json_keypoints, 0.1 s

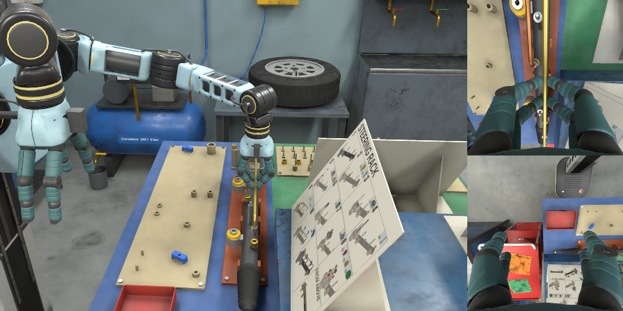R 309 -362 411, 0 0 -100, 0 100 0, 112, tips 19 -66 131, 19 66 131, -19 66 131, -19 -66 131. L 590 86 157, -1 0 -100, 100 0 -1, 1, tips 19 8 130, 19 -9 130, -19 -9 130, -19 8 130. Base. Camera 594 -893 757, -5 88 -47, 100 6 0
{"right": {"points": [308.9, -362.6, 530.7, 308.7, -428.3, 410.6, 308.7, -296.6, 410.8], "thumb": [18.6, -65.8, 131.2], "index": [18.6, 65.7, 131.2], "middle": [-18.6, 65.7, 131.2], "ring": [-18.6, -65.7, 131.2]}, "left": {"points": [591.0, 85.9, 276.8, 600.9, 86.3, 156.7, 579.7, 86.2, 156.9], "thumb": [18.5, 8.3, 129.8], "index": [18.6, -9.0, 129.9], "middle": [-18.6, -9.0, 129.7], "ring": [-18.6, 8.4, 129.7]}, "base": [0.0, 0.0, 0.000]}

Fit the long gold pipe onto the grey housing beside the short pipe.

{"right": {"points": [308.7, -362.6, 530.7, 308.5, -428.3, 410.7, 308.5, -296.6, 410.8]}, "left": {"points": [591.2, 86.1, 268.9, 601.6, 86.7, 148.9, 581.6, 86.6, 148.9], "thumb": [18.5, -3.7, 124.0], "index": [18.6, 10.9, 119.5], "middle": [-18.6, 9.9, 120.1], "ring": [-18.6, -10.3, 120.0]}}
